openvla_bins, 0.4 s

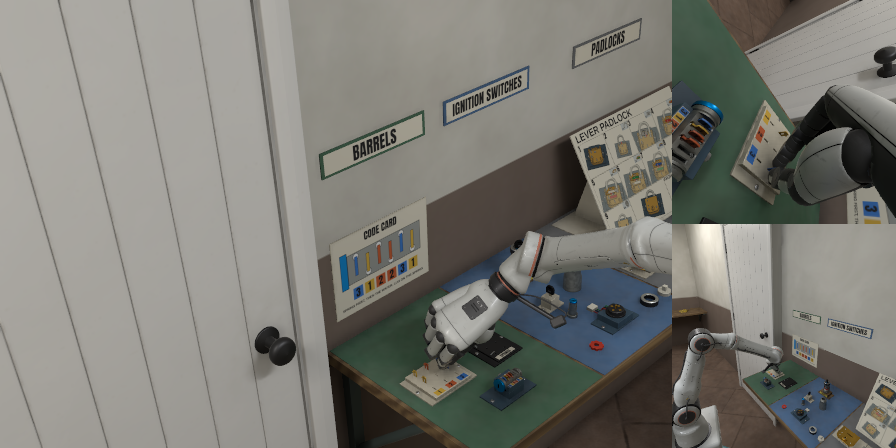R 224 275 1735, -22 60 77, -82 32 -48, 0, tips 21 55 176, 23 75 178, 9 62 101, -14 57 90, -30 56 81. Base. Camera 1144, -8 -87 -49

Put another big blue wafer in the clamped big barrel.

128 123 126 128 128 128 0 128 128 128 128 128 128 128 128 127 127 129 126 127 129 126 128 128 128
